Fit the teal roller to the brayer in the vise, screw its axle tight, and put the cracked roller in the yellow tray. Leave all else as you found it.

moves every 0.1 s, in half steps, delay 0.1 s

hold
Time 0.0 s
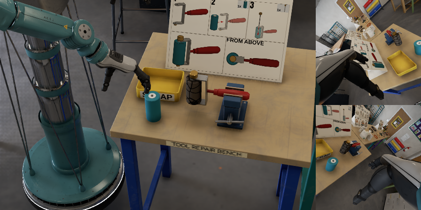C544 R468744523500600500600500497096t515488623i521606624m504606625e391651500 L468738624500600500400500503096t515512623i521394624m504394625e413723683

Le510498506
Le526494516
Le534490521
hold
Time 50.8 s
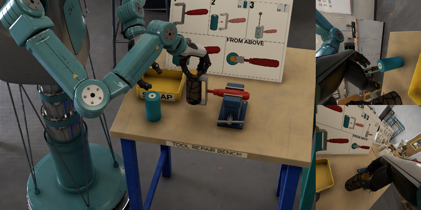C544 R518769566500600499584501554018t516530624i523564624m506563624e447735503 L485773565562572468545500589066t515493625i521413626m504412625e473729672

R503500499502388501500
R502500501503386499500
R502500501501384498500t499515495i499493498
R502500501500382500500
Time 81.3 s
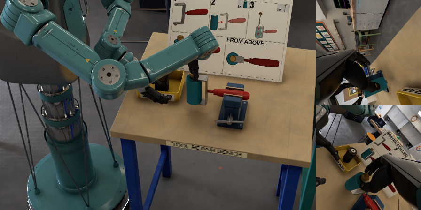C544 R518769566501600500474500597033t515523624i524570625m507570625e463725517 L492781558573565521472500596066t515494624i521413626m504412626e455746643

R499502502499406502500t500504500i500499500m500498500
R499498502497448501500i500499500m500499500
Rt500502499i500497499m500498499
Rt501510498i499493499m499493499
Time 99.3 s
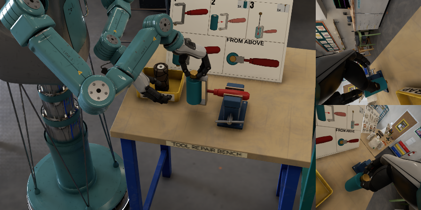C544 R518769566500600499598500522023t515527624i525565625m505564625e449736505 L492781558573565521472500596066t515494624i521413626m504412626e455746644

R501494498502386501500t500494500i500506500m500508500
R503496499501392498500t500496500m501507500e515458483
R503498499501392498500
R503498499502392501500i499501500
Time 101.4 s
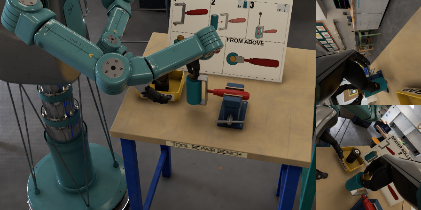C544 R518769566500600499502501600018t516531624i524565625m506564625e457726508 L492781558573565521472500596066t515494624i521413626m504412626e455746644

R502500501502608501500e445528455
R502500501503608499500e456546485
R502500501503610499500
R502500501502612501500
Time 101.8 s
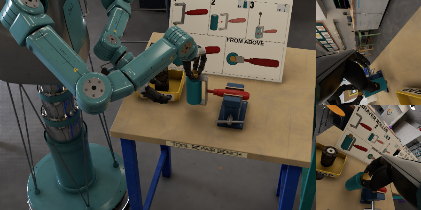C544 R518769566501600499572500569018t516531624i524565625m506563624e447734502 L492781558573565521472500596066t515494624i521413626m504412626e455747644

R503500502502614501500
R504500500500616500500
R504500500500604500500t500511497i499496499m500497499
R504498500498564499500t500503499i500499500m500499500
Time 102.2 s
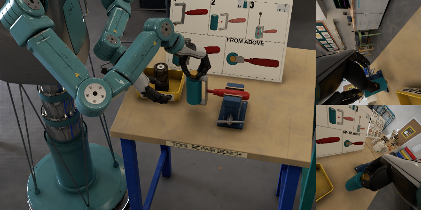C544 R518769566500600501600500495018t515530624i524564625m506563624e450741512 L491781558573565521472500596066t515494624i521413626m504412626e455746643

R503498499498510499500t501500500i500502500m500501500e507496507
R503498499497450501500t502500500i500503500m500502500
R501498498499406502500t502500500i500504500m500503500
R501498498499386502500t500500499i500503500m500503500
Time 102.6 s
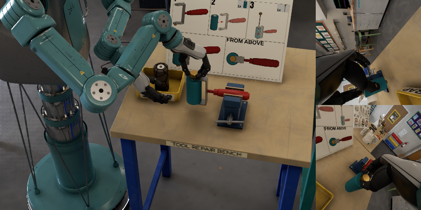C544 R518769566501600500600499501023t516526625i524566625m506564625e448738508 L492781558573565521472500596066t515494624i521413626m504412626e455746644

R501496498499384502500t499496499i500504500m500505500
R501498498500388500500t499495500i500503501m500505501
R501498498500392500500e522462495
R501500498500392500500t500499500
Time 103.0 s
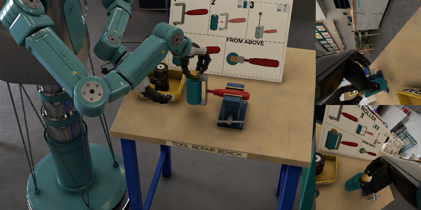C544 R518768566501600499568500574032t515523624i524570625m506570625e449730502 L492781558573565521472500596066t515494624i521413626m504412626e455746644

R502500501502390501500i500501500
R501502503501388503500
R499502502499386502500t500501501i500497500m500497500
R499502502500384500500t500507501i500494500m500494500
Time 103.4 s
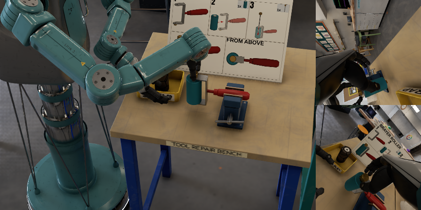C544 R518768566501600500494500600033t515523624i524571625m506571626e461725514 L492781558573565521472500596066t515494624i521413626m504412626e455746643

R500502500500390500500t500510501
R499500502497426501500t500506500i500494500m500494500
R498498499497470501500i500499500m500498500
R498500499t500506498i499496499m500497499
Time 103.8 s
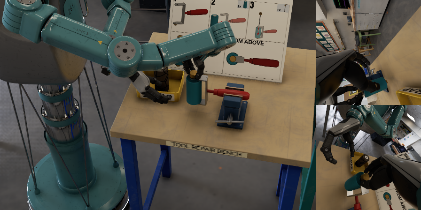C544 R518769566501600501436500577021t515529625i524566626m506564626e470719529 L492781558573565521472500596066t515494624i521413626m504412626e455746643

R499500497497506501500t501514495i499494498m500495497
R500502500497542501500t502517494i499492497m500493496
R500500500500584500500t501512496i499494498m500495497e453534412
R499500497503608499500m500495498
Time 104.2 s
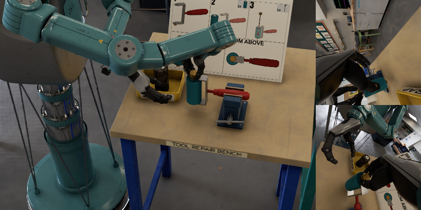C544 R518769566501600499445501583018t515531624i524565625m506563625e468721526 L492781558573565521472500596066t515494624i521413626m504412626e455746644

R499500497502614501500t501513496i499493498
R500498500502614501500t502514496i499492498m500493498
R500498500503612499500t502516495i499491498m500492497
R500500500503608499500
